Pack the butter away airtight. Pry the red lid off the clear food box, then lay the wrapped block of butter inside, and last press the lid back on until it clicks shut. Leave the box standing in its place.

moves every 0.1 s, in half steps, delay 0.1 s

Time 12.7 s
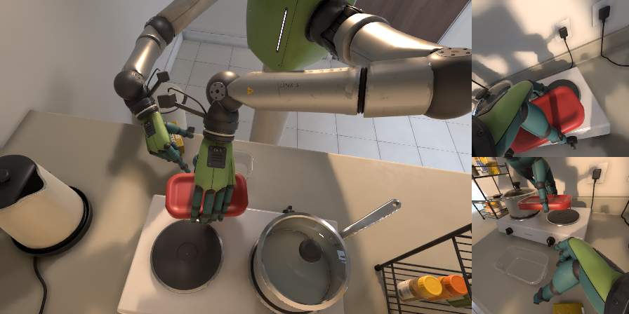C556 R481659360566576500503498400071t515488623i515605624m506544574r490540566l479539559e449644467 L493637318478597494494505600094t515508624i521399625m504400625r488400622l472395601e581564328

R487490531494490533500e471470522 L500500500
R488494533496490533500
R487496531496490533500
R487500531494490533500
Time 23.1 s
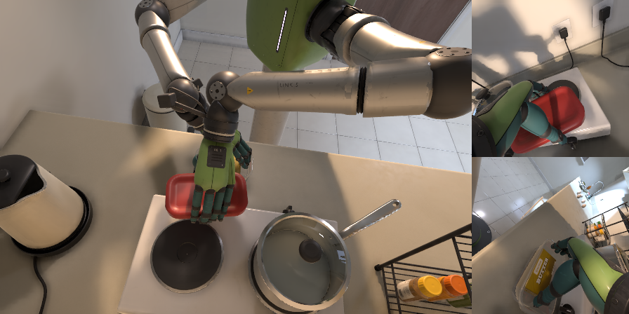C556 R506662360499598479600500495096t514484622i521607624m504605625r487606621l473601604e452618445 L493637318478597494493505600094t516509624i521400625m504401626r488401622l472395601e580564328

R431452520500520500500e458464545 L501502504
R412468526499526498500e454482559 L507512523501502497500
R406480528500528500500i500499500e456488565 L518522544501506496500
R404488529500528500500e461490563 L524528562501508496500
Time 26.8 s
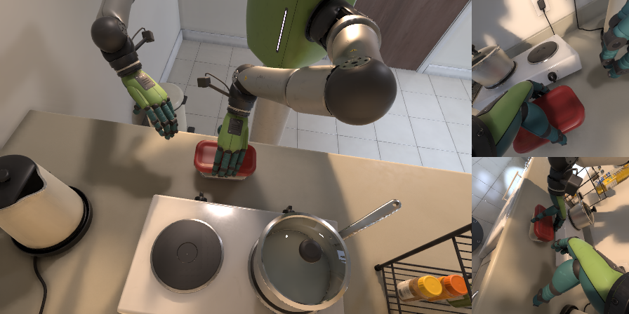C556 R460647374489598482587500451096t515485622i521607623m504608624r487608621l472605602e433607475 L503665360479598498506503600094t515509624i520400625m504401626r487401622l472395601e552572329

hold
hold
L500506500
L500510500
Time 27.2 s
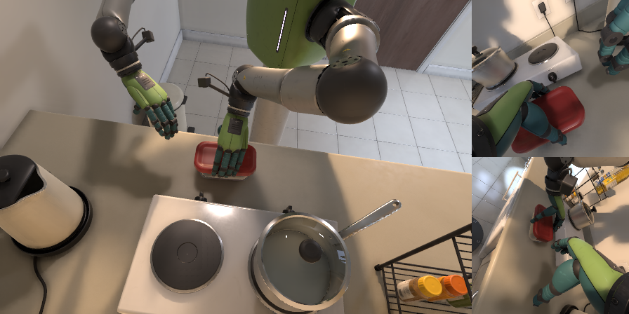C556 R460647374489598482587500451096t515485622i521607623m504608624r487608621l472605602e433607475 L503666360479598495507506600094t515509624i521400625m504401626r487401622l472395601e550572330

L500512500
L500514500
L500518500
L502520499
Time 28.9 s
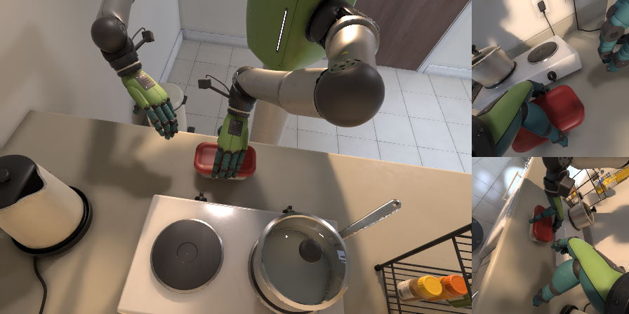C556 R460647374489598482587500451096t515485622i521607623m504608624r487608621l472605602e433607475 L503667361479598495507506600096t517512623i521394624m504396626r487396621l472391599e550573329

Lt498512492i500491494m500490495r500489495l499491492
Lt498510492i500493495m500493496l499495496
Lt499502499l500501500
Lt500498502i500499499l500501501
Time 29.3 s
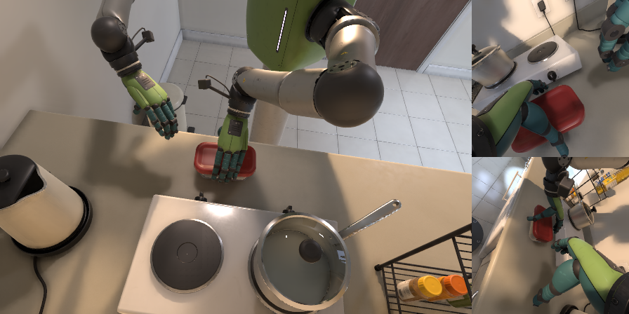C556 R460647374489598482587500451096t515485622i521607623m504608624r487608621l472605602e433607475 L503667361479598495507506600096t514525615i521385619m504385620r487384616l472383593e550573329

Ll500502502
Lt500498500r500501500l500503503
L498496501
L497474499
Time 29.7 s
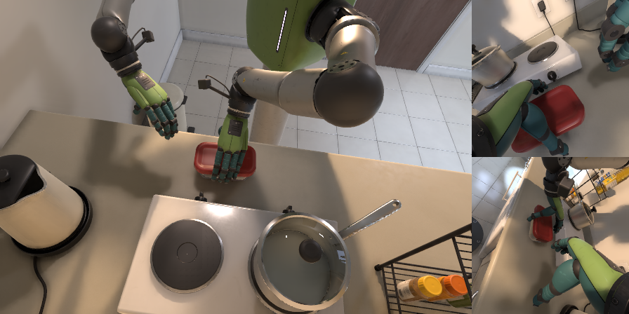C556 R460647374489598482587500451096t515485622i521607623m504608624r487608621l472605602e433607475 L503667361479598495507506600096t515522618i521385618m504385620r487384616l472386595e550573329

L496450495
R500500500 L500434487
L501428477
L503422457
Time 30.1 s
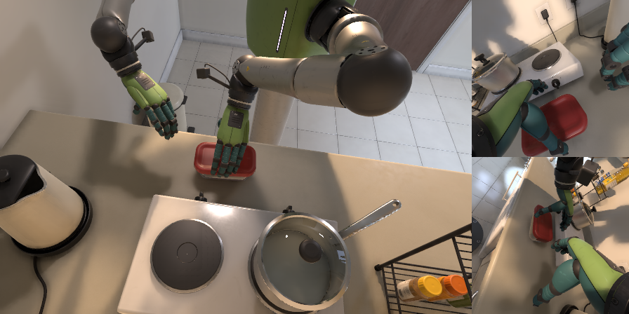C556 R460647374489598482587500451096t515485622i521607623m504608624r487608621l472605602e433607475 L503656359479598495507506600096t515521618i521385618m504385620r487385616l472387596e556567330

L505420444
L505434450
L502456468
L501476483
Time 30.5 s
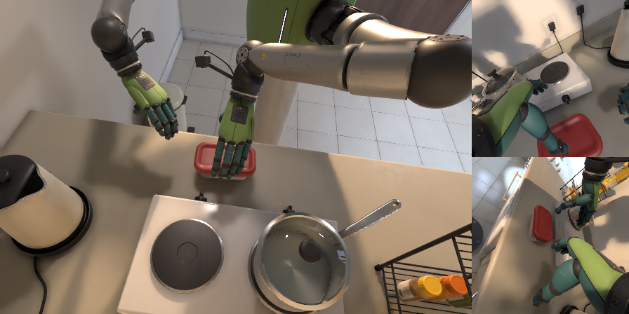C556 R460647374489598482587500451096t515485622i521607623m504608624r487608621l472605602e433607475 L503640348479598495507506600096t515521618i521385618m504385620r487385616l472387596e576561329

L501490491e511506496
hold
hold
hold
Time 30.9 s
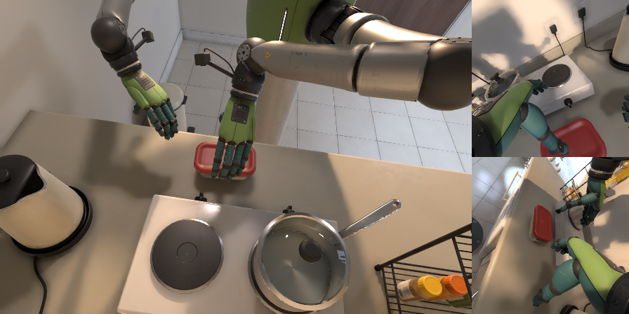C556 R460647374489598482587500451096t515485622i521607623m504608624r487608621l472605602e433607475 L503638347479598495507507600096t515521618i521385618m504385620r487385616l472387596e580561329

hold
hold
hold
hold
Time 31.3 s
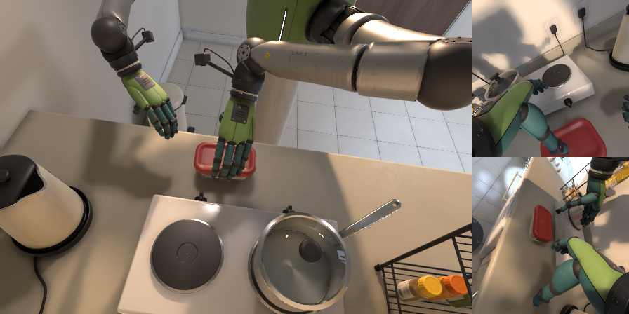C556 R460647374489598482587500451096t515485622i521607623m504608624r487608621l472605602e433607475 L503638347479598495507507600096t515521618i521385618m504385620r487385616l472387596e580561329

hold
hold
hold
hold
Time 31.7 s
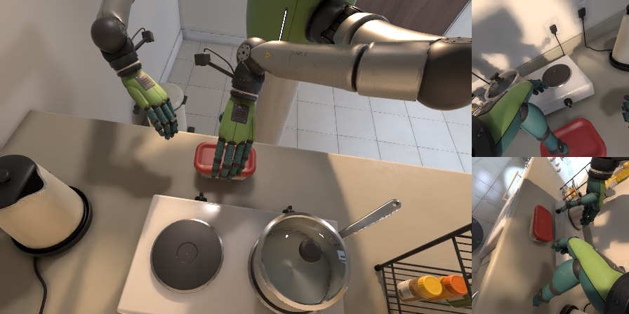C556 R460647374489598482587500451096t515485622i521607623m504608624r487608621l472605602e433607475 L503638347479598495507507600096t515521618i521385618m504385620r487385616l472387596e580561329

done
